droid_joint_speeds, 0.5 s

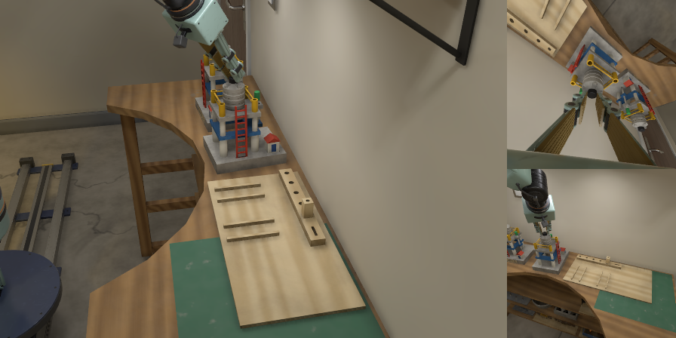R joints 22 27 105 50 40 -95, 850 -146 259, 46 34 -82, -60 80 0, 23. Torso joints 24. Camera 662 -1455 772, 16 84 -53, 98 -19 -1

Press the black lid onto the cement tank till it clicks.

[0.00, 0.02, 0.01, 0.03, -0.02, -0.04, 0.93, -0.001]
